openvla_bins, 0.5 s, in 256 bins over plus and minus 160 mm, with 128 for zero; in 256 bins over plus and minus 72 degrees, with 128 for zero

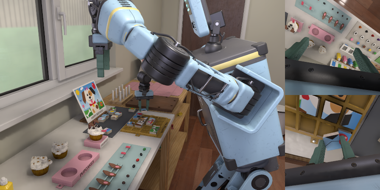R 7 90 1559, -2 95 30, -97 6 -23, 36. L -131 -86 828, -2 95 30, -1 30 -95, 110. Base. Camera 605, 2 -95 -30

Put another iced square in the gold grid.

142 134 122 127 175 143 81 128 128 128 128 128 128 255 128 128 128
